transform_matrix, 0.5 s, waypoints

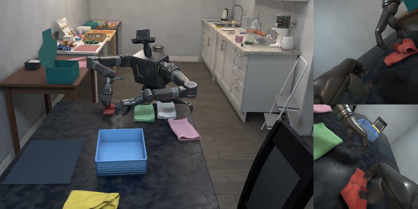R 565 74 816, 6 5 -100, 76 64 7, 35, tips 15 22 124, 21 72 125, 4 72 125, -13 73 122, -28 74 110. L 613 238 807, 34 -31 -89, -66 60 -45, 30, tips 15 -24 124, 21 -69 125, 4 -69 125, -12 -69 122, -28 -71 109. Base. Camera 1905 1647 1632, -71 -60 -37, -65 76 2
right matrix: -0.643 0.764 0.056 0.565 0.766 0.641 0.047 0.074 0.000 0.073 -0.997 0.816; gripper: 0.035; thumb: 0.015 0.022 0.124; index: 0.021 0.072 0.125; middle: 0.004 0.072 0.125; ring: -0.013 0.073 0.122; little: -0.028 0.074 0.110
left matrix: -0.671 -0.661 0.336 0.613 -0.742 0.597 -0.305 0.238 0.001 -0.454 -0.891 0.807; gripper: 0.030; thumb: 0.015 -0.024 0.124; index: 0.021 -0.069 0.125; middle: 0.004 -0.069 0.125; ring: -0.012 -0.069 0.122; little: -0.028 -0.071 0.109
base: 0.000 0.000 0.000

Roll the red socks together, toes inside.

right matrix: -0.552 0.810 0.196 0.536 0.834 0.537 0.128 0.048 -0.002 0.234 -0.972 0.817; gripper: 0.045; thumb: 0.015 0.017 0.124; index: 0.021 0.076 0.125; middle: 0.004 0.076 0.125; ring: -0.013 0.077 0.122; little: -0.028 0.080 0.110
left matrix: -0.671 -0.661 0.336 0.613 -0.742 0.597 -0.305 0.238 0.000 -0.454 -0.891 0.807; thumb: 0.015 -0.023 0.124
